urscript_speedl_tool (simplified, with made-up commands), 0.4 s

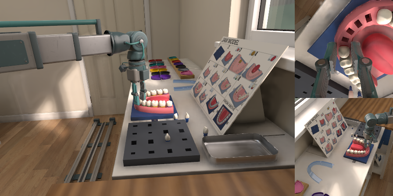R -49 281 717, 0 100 -1, 69 1 73, 23. Base. Camera 338, -2 36 93, 100 6 0

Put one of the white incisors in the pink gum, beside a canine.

speedl(in_tool([0.000, 0.000, -0.027, 0.00, 0.00, 0.00]), a=5)
rq_move(171)
set_base([0.000, 0.000, 0.000])
